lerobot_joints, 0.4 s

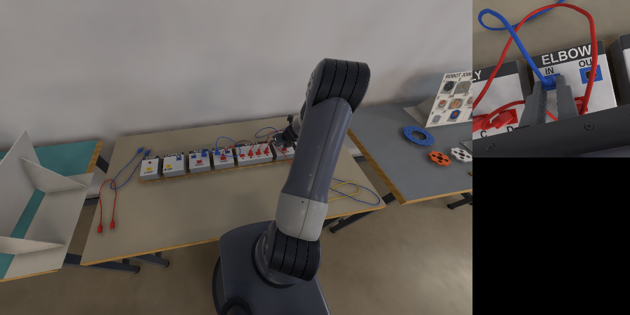R joints 26 50 93 47 18 -71, 556 -181 82, 46 3 -89, 6 -100 0, 15. Torso joints 574. Base. Head -10 54. Camera 12 140 770, 58 -10 -81, -18 -98 0
{"j1.pos": 25.6, "j2.pos": 49.8, "j3.pos": 93.3, "j4.pos": 46.5, "j5.pos": 18.3, "j6.pos": -71.4, "grip.pos": 13, "t1.pos": 573.9, "forward.pos": 0.0, "left.pos": 0.0, "turn_left.pos": 0.0, "pan.pos": -10.1, "tilt.pos": 54.0}

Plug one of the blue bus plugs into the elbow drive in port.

{"j1.pos": 25.5, "j2.pos": 51.5, "j3.pos": 93.0, "j4.pos": 48.8, "j5.pos": 17.4, "j6.pos": -73.8, "grip.pos": 0, "t1.pos": 573.4, "forward.pos": 0.1, "left.pos": -0.2, "turn_left.pos": 0.0, "pan.pos": -10.0, "tilt.pos": 54.1}
